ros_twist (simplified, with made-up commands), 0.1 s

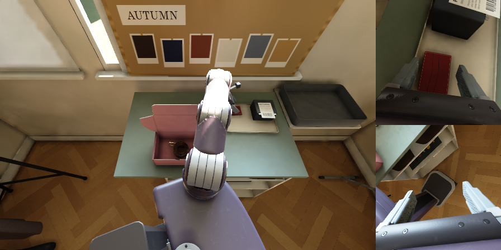R 316 -180 1094, 8 42 -90, 67 -69 -26, 94. L 464 581 860, 61 -19 -77, -29 -96 1, 77. Base. Head 70 57. Camera -34 68 1635, 19 52 -84, 94 -34 0

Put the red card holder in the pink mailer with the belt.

right_twist: {linear: {x: 0.000, y: 0.000, z: 0.000}, angular: {x: 0.00, y: 0.00, z: 0.00}}
right_gripper: {position: 0.094}
left_twist: {linear: {x: 0.006, y: -0.002, z: -0.038}, angular: {x: 0.00, y: 0.00, z: 0.00}}
left_gripper: {position: 0.077}
cmd_vel: {linear: {x: 0.000, y: 0.000}, angular: {z: 0.00}}
head: {pan: 0.00, tilt: 0.00}
